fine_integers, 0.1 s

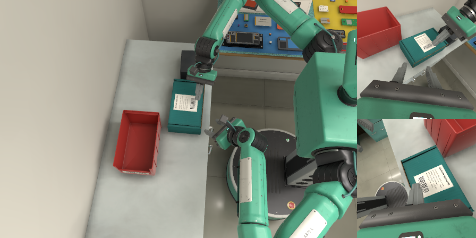R 527 -84 116, 8 58 -81, 97 -23 -6, 0. L 461 69 175, 54 -46 -70, -65 -76 0, 50. Base. Camera 526 465 1151, 6 -39 -92, -99 -10 -3
52720,-8416,11577,-20856,-16245,-6112,0,46145,6946,17533,25065,-9279,10517,5022,0,0,0

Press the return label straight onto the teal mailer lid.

52357,-13425,15091,-21249,-15738,-6670,4000,46045,6970,17621,25063,-9287,10540,5022,-14,10,-1
